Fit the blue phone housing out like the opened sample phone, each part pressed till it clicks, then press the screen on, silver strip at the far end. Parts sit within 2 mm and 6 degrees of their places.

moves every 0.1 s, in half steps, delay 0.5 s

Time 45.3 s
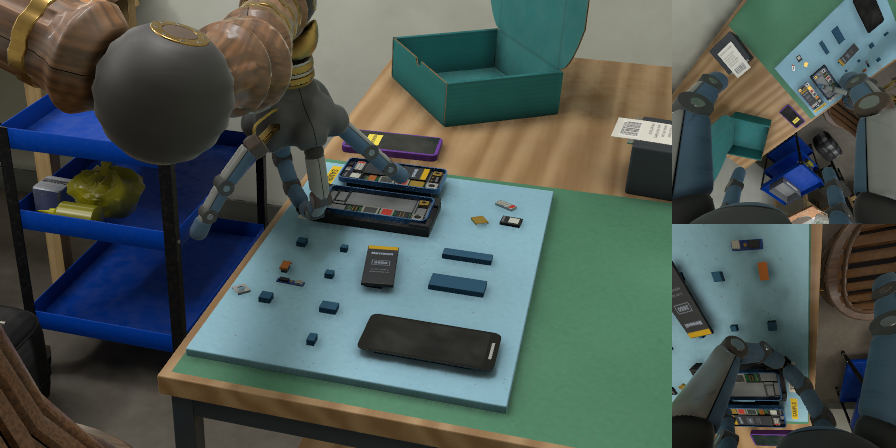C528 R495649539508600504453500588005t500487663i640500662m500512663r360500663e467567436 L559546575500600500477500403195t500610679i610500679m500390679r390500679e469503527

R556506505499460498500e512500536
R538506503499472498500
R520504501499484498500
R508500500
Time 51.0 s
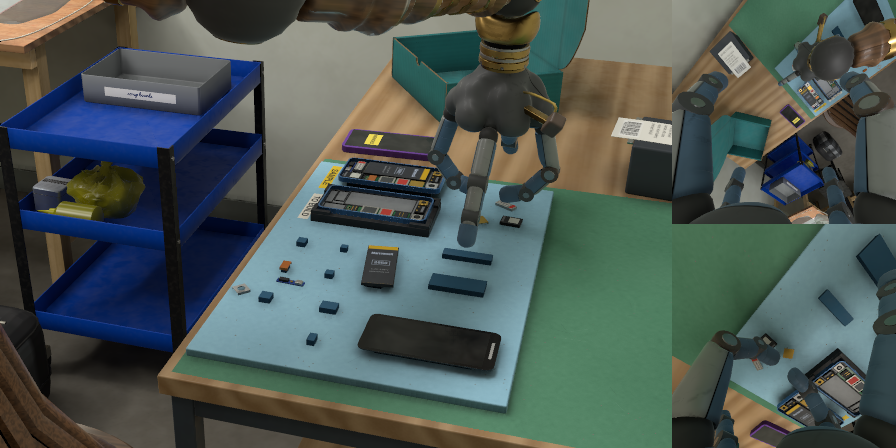C528 R555647541499600500406499534025t500477663i646500658m500522662r357500660e479558471 L559546576500600500477500403195t500610679i610500679m500390679r390500679e469502527

hold
hold
hold
hold
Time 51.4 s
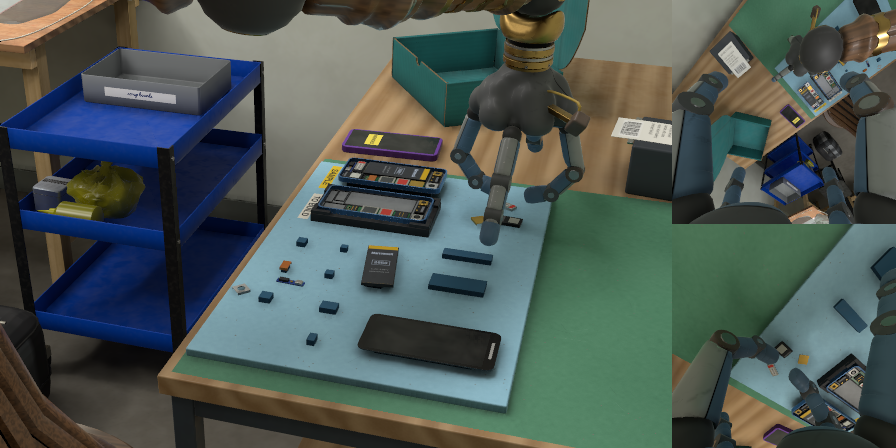C528 R559647541500600500407500536027t500477663i646500658m500523663r354500657e479558476 L559546576500600500477500403195t500610679i610500679m500390679r390500679e469502527

R497498497
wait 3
R496512499500502500500
R496528499
R496534499
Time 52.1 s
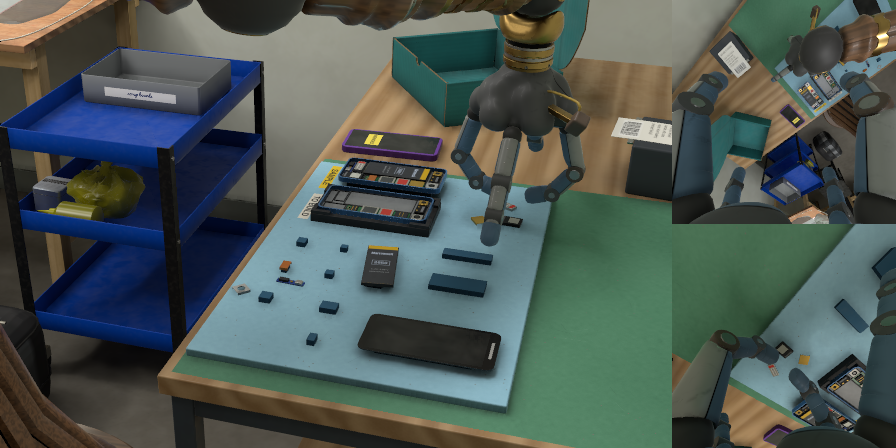C528 R559647541500600500407500536027t500477663i646500658m500523663r354500657e479558475 L559546576500600500477500403195t500610679i610500679m500390679r390500679e469503527

R498530500
R498520501
R496514501t500503500m500498500
Rt500505500m500495500
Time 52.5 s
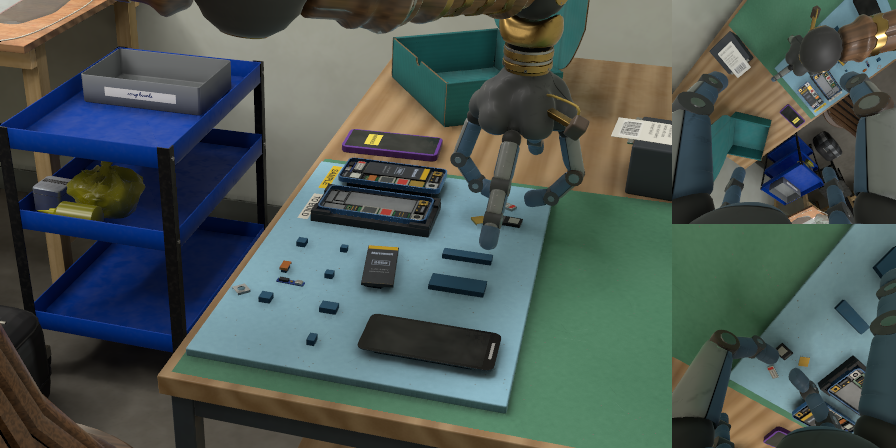C528 R559650541500600500407500537027t500477663i646500658m500523663r354500657e479560476 L559546576500600500477500403195t500610679i610500679m500390679r390500679e469503527

Rt500505500
Rt500505500m500495500
Rt500501499i499500501m500498499r502500501
Ri497500503r504500503
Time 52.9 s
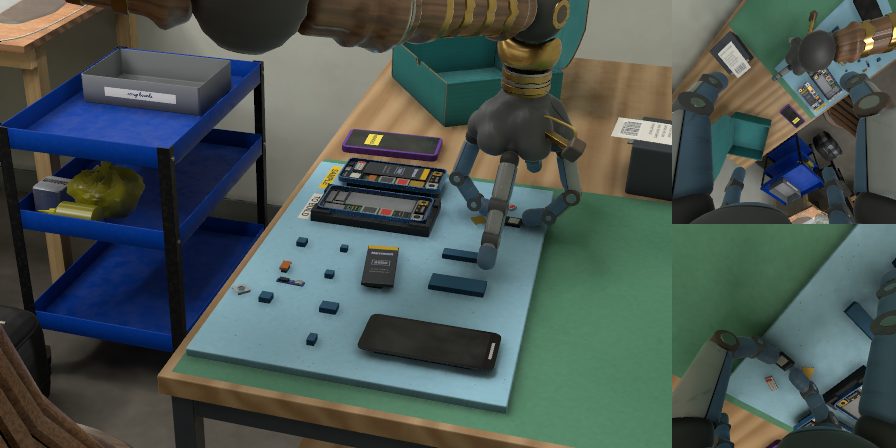C528 R559655541500600500407500537026t500477663i646500658m500523663r354500657e479563477 L559546576500600500477500403195t500610679i610500679m500390679r390500679e469503527

Ri496500503r505500504
Ri497500502r502500502
Rr502500502
Ri498500502r502500502
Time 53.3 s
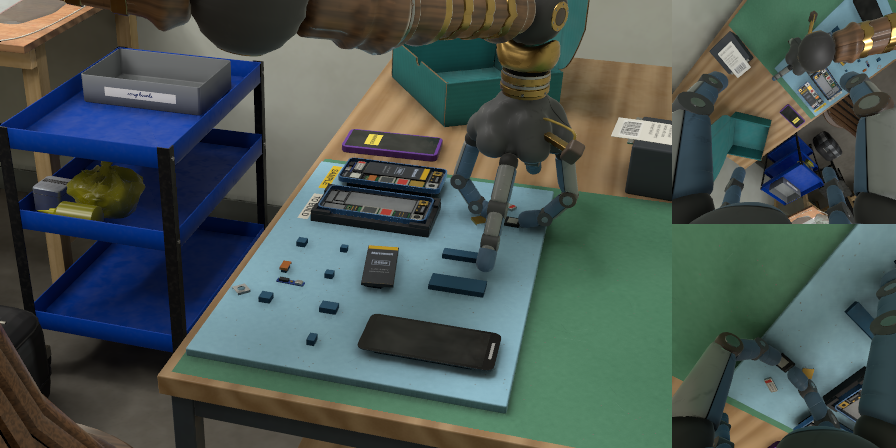C528 R559655541500600500407500537020t500481664i646500658m500521664r354500657e479563477 L559546576500600500477500403195t500610679i610500679m500390679r390500679e469502527

hold
hold
R498492500
R496484499i500500499r501500501
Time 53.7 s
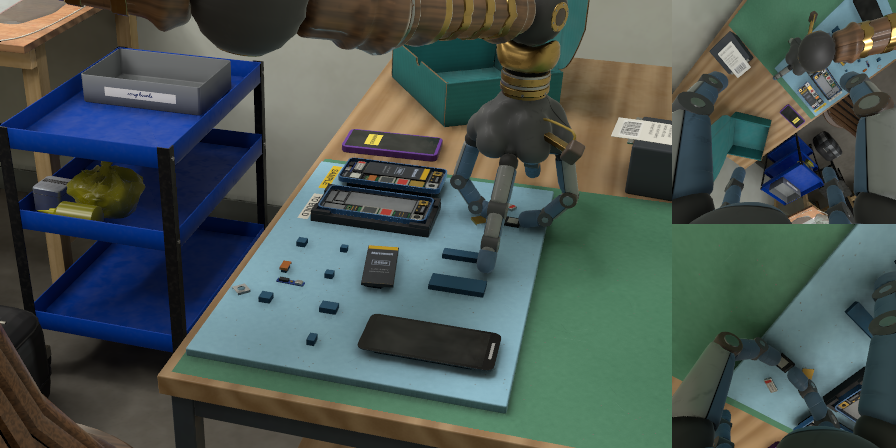C528 R559655541500600500407500537020t500481663i642500661m500521663r358500661e479563477 L559546576500600500477500403195t500610679i610500679m500390679r390500679e469503527

R482472500
R463464501i500500499e499482469
R441468505502498500500e495484452
R424476507502496500500e493488445
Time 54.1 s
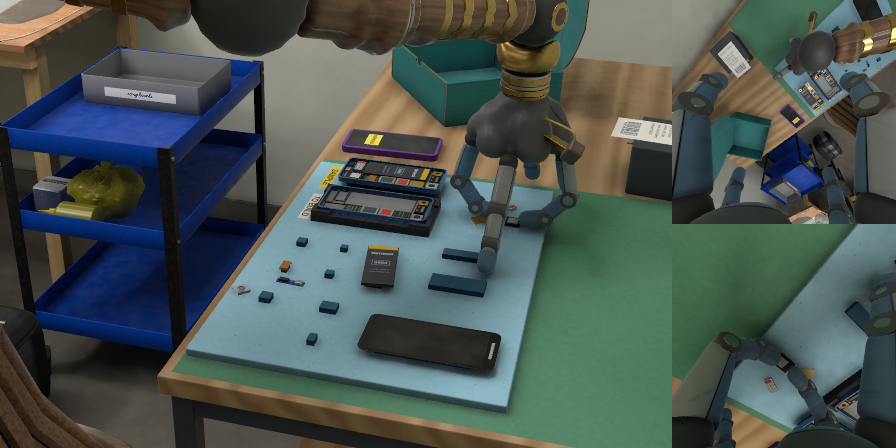C528 R559655541500600500407500537020t500481663i640500663m500521663r360500662e479563477 L559546576500600500477500403195t500610679i610500679m500390679r390500679e469503527

R408486505502496500500e491496442
R400490507502496500500e489498444
R395496508501496502500e489498452
R395498508500494502500
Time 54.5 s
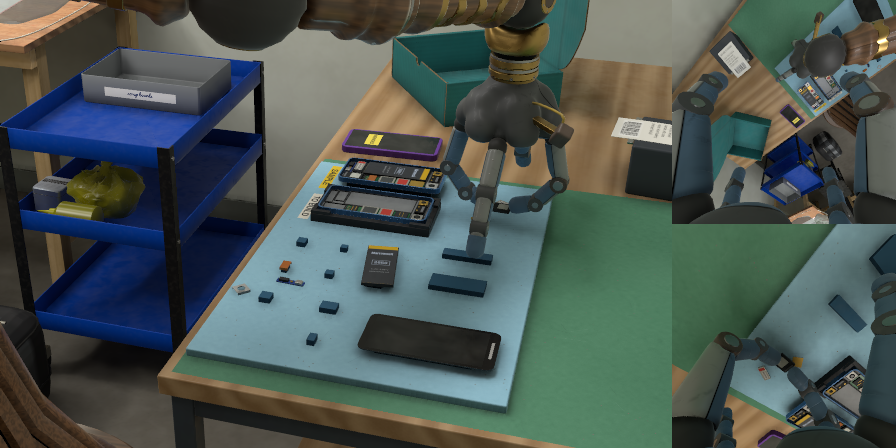C528 R552649541501600500407501536020t500481663i639500662m500521663r361500663e478559468 L559546576500600500477500403195t500610679i610500679m500390679r390500679e469502527

R397502509500494502500
R399506509501496502500
R412506506501496502500e491508477
R427506505e495502486
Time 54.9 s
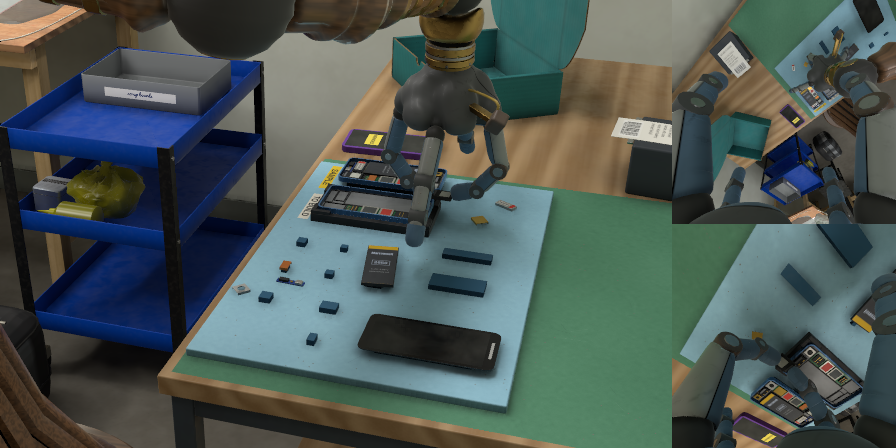C528 R531647543502600501406501533020t500481663i639500662m500521663r361500663e476557455 L559546575500600500477500403195t500610679i610500679m500390679r390500679e469502527

R448504504
R464502504500498502500
R479500503
R487500501
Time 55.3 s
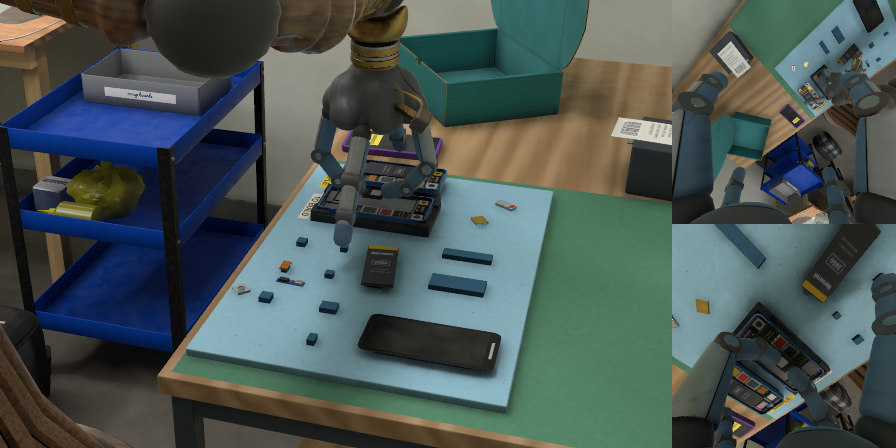C528 R510648545502600502405501530020t500481663i639500662m500521663r361500663e473558447 L559546575500600500477500403195t500610679i610500679m500390679r390500679e469502527

hold
R498498501501500502500
hold
hold
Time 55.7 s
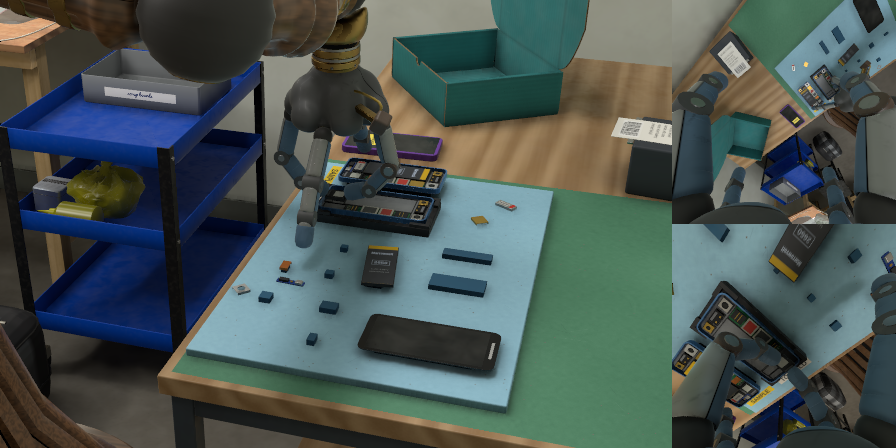C528 R501648545502600502404501529020t500481663i639500662m500521663r361500663e473558446 L559546575500600500477500403195t500610679i610500679m500390679r390500679e469502527

hold
R498506500
R500512500500500502500
R500512500
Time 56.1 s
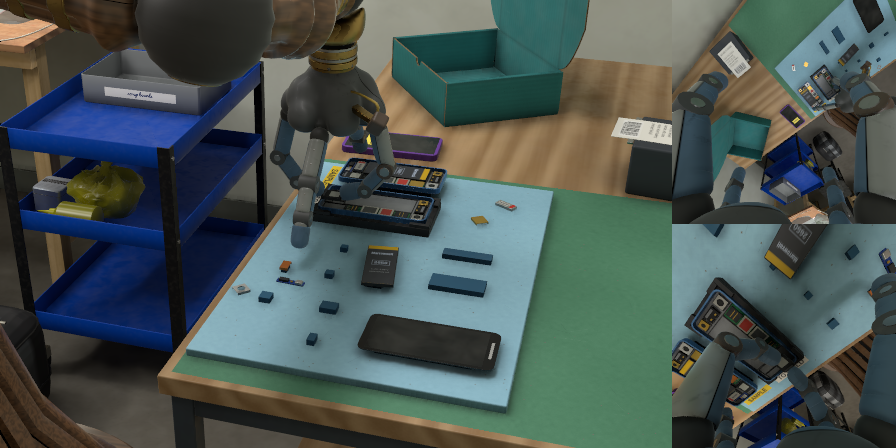C528 R501648545500600502404500529020t500481663i639500662m500521663r361500663e472559445 L559546575500600500477500403195t500610679i610500679m500390679r390500679e469502527

R500508500i500500501
R498504500t500500499m500500499
Rt500499500i499500500m500501500
Rt500498500i499500500m500502500
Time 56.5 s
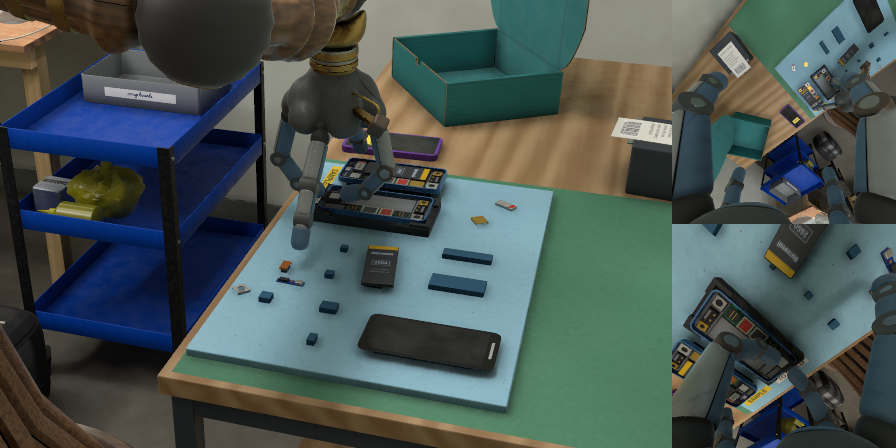C528 R501649545500600502404499529020t500481663i639500662m500521663r361500663e472559445 L559546575500600500477500403195t500610679i610500679m500390679r390500679e469502527

Rt500497500i500500499m500503500
Rt500497500i502500499m500503500r499500499
Ri502500498r498500499
Ri504500497m500501500r496500497
